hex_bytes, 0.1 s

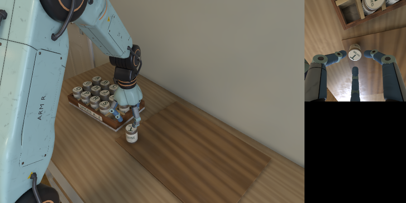R -74 565 616, 0 100 1, 100 0 4, 51, tips 0 -33 146, 29 17 146, -29 17 146. Base. Camera 678, 1 62 79, 100 -1 0

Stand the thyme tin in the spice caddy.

7FF80380680080281AA47800800800800800800800800800800800800
